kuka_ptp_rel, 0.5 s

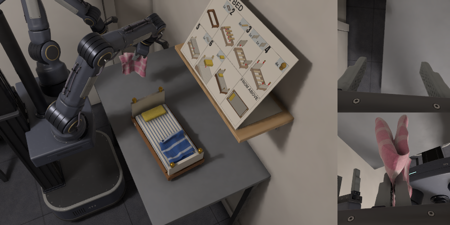R joints -27 36 -5 78 8 87 48, 428 -8 1020, -35 28 -89, -43 -89 -11, 4. L joints 32 8 38 131 -46 38 39, 369 221 901, 26 0 -97, 0 -100 0, 80. Torso joints 460. Base. Camera 138 -1022 2019, 25 54 -81, 91 -40 1

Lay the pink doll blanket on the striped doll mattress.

R: PTP_REL {A1 2.75, A2 -10.06, A3 -2.96, A4 7.35, A5 2.93, A6 -4.84, A7 5.16}
R: GRIP(5.0)
L: PTP_REL {A1 -0.02, A2 0.06, A3 -0.01, A4 -0.04, A5 -0.03, A6 0.03, A7 0.02}
